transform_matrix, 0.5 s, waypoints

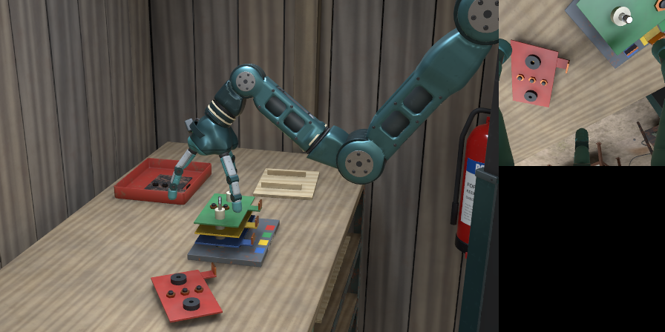R 440 -334 1026, 0 0 -100, -91 41 0, 148, tips 0 -84 152, 73 42 152, -73 42 152. Base. Camera 1003 844 1555, -45 -82 -34, -88 48 0
matrix: -0.412 -0.911 0.000 0.440 -0.911 0.412 -0.005 -0.334 0.004 -0.002 -1.000 1.026; gripper: 0.148; thumb: 0.000 -0.084 0.152; index: 0.073 0.042 0.152; middle: -0.073 0.042 0.152
base: 0.000 0.000 0.000

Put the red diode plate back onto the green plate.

matrix: -0.187 -0.982 -0.002 0.516 -0.982 0.187 -0.003 -0.264 0.004 0.001 -1.000 0.999
